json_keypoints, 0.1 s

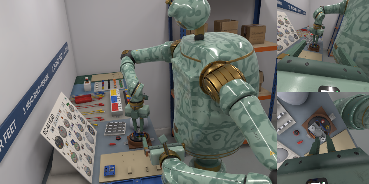R 299 -147 94, -1 -1 -100, -91 41 0, 22. L 243 144 208, 2 -100 -1, -100 -2 0, 110. Base. Camera 380 923 718, -8 -92 -37, -99 11 -7
{"right": {"points": [300.4, -145.5, 214.0, 318.7, -155.2, 93.9, 280.2, -137.8, 94.1]}, "left": {"points": [241.0, 263.7, 208.9, 178.3, 142.5, 208.0, 308.3, 145.0, 208.4]}, "base": [0.0, 0.0, 0.000]}

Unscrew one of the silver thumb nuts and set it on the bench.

{"right": {"points": [300.6, -145.4, 213.7, 311.5, -163.1, 93.6, 287.1, -128.6, 93.7]}, "left": {"points": [240.9, 263.7, 208.7, 178.3, 142.5, 207.8, 308.3, 145.0, 208.4]}}
